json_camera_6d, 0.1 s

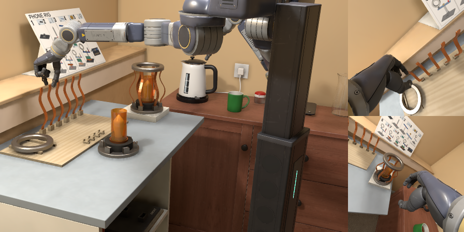R 115 -262 1839, -21 89 41, -79 -40 46, 46, tips 15 16 124, 23 77 125, 6 77 125, -10 41 66, -21 39 59. L -467 -124 1603, -8 94 33, 90 21 -38, 10, tips 15 -28 123, 16 -61 124, 7 -44 74, -10 -40 65, -21 -39 59. Base. Camera 637, 4 -95 -32
{"right": {"position": [0.115, -0.262, 1.839], "rotation": [-0.571, 0.234, -0.787, -0.794, -0.400, 0.458], "gripper": 0.046, "thumb": [0.015, 0.016, 0.124], "index": [0.023, 0.077, 0.125], "middle": [0.006, 0.077, 0.125], "ring": [-0.010, 0.041, 0.066], "little": [-0.021, 0.039, 0.059]}, "left": {"position": [-0.467, -0.124, 1.603], "rotation": [0.432, -0.268, 0.861, 0.898, 0.214, -0.384], "gripper": 0.010, "thumb": [0.015, -0.028, 0.123], "index": [0.016, -0.061, 0.124], "middle": [0.007, -0.044, 0.074], "ring": [-0.010, -0.040, 0.065], "little": [-0.021, -0.039, 0.059]}, "base": [0.000, 0.000, 0.000]}

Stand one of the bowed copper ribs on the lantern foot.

{"right": {"position": [0.115, -0.262, 1.839], "rotation": [-0.573, 0.233, -0.786, -0.793, -0.399, 0.460], "gripper": 0.046, "thumb": [0.015, 0.016, 0.124], "index": [0.023, 0.077, 0.125], "middle": [0.006, 0.077, 0.125], "ring": [-0.010, 0.041, 0.066], "little": [-0.021, 0.039, 0.059]}, "left": {"position": [-0.496, -0.130, 1.609], "rotation": [0.372, -0.280, 0.885, 0.923, 0.211, -0.321], "gripper": 0.013, "thumb": [0.015, -0.026, 0.124], "index": [0.015, -0.068, 0.125], "middle": [0.006, -0.043, 0.074], "ring": [-0.010, -0.040, 0.066], "little": [-0.021, -0.039, 0.060]}, "base": [0.000, 0.000, 0.000]}
